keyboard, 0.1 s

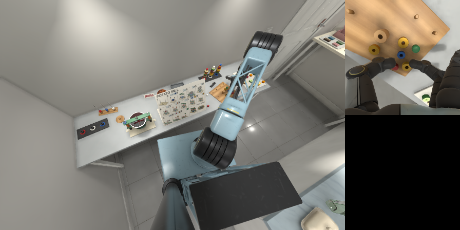R 597 937 782, 1 100 2, 31 -2 95, 30, tips 0 -28 158, 30 123 159, 0 25 160, -30 124 157. Base. Camera 983, 0 89 45, 100 0 0

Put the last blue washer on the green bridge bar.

> f8 s1
